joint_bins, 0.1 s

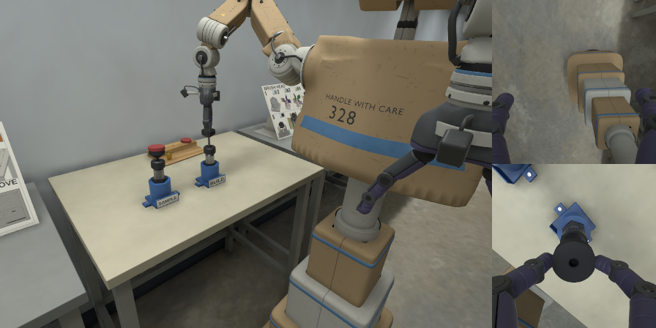R joints 26 137 -49 137 -50 18 -110, 134 -516 205, 0 0 -100, -72 -69 0, 40, tips 0 -29 147, 0 28 147. L joints 129 20 -104 100 -84 35 -103, 368 178 309, 0 0 -100, 0 -100 0, 126, tips 0 75 146, 0 -74 147. Torso joints 580. Base. Camera 701 190 506, -66 -61 -43, -69 72 4

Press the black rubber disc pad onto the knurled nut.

127 127 128 128 128 127 128 53 128 130 127 128 124 127 128 128 128 128 128 128 128 255 128 128 128 128 128 128 128 128 128 128
